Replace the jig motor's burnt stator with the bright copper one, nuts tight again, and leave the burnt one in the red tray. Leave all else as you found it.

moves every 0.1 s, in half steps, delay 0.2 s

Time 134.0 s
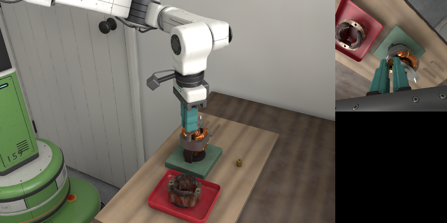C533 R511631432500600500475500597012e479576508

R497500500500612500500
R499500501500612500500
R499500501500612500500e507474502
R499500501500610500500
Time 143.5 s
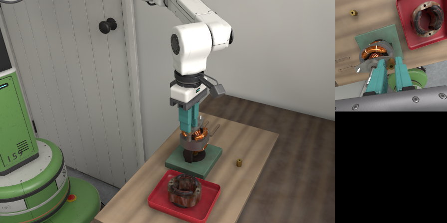C533 R511631432500600500441500419019e485555509

R500500500500390500500
R500498500500390500500
R500500500500388500500
R500500500500388500500e497514500
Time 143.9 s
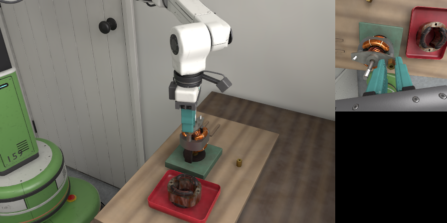C533 R511631432500600500489500401019e485557509

R500500500500388500500
R500498500500390500500e497510503
R500498500500390500500
R500498500500388500500
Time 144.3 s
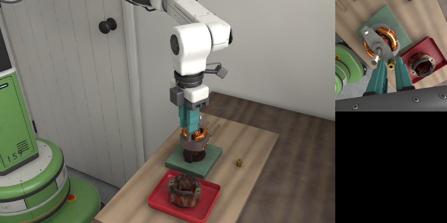C533 R511631432500600500571500430019e484561509

R499500501500388500500e496516501
R499500501500390500500
R499498499500390500500
R499500499500388500500e494520500
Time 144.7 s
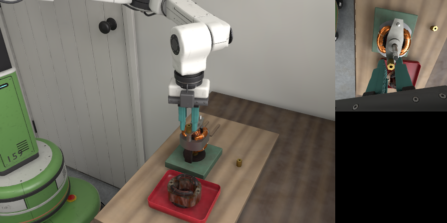C533 R511631432500600500600500503019e483565510

R500500500500388500500
R500500500500388500500e493522501
R500500500500390500500
R500498500499390499500e493520501
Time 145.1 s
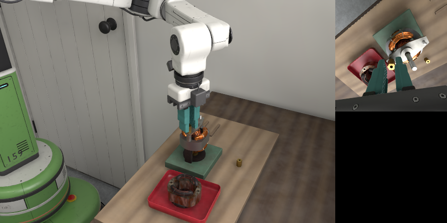C533 R510631432500600500574500567019e482568509

R500498500499388499500
R500500500500388500500e492524499
R500500500499390501500
R500500500500390500500e490526495
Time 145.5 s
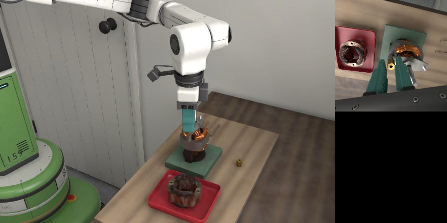C533 R511630432501600500503500600019e481573509

R499498501500388500500
R499500499500388500500e492526491
R500500500500390500500
R500498500500398500500
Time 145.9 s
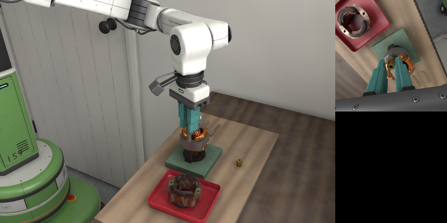C533 R511630432500600500423500564019e478580508

R500500500500434500500
R500500500500474500500e497504500
hold
R500498500500500500481
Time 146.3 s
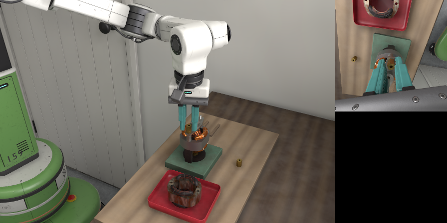C533 R511631432500600500401500512019e476585506

hold
hold
hold
hold
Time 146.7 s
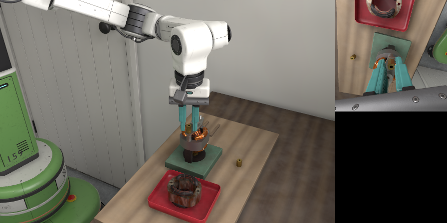C533 R511631432500600500400500510019e477584506

hold
R500500500499508499500
R500500500499544499500
R500500500500584500500e511474509
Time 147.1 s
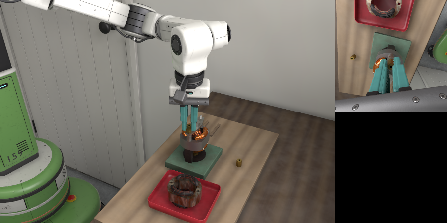C533 R511631432500600500400500510012e477584506

R500500500501606499500
R500500500501612499500
R500500500501612499500e511468506
R500500500500610500500
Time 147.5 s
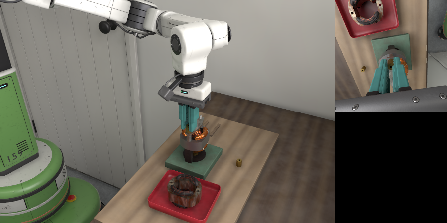C533 R511631432500600500424500565012e479579508

R500500500500610500500e511468504
R500500500501612499500
R500500500501612499500
R500500500500612500500e508474501
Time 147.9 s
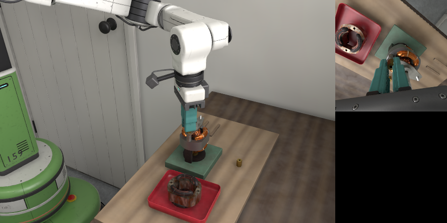C533 R511631432500600500484500599012e480574509

R500500500500612500500
R500500500501610499500
R500500500501610499500e509476498
R500500500500612500500
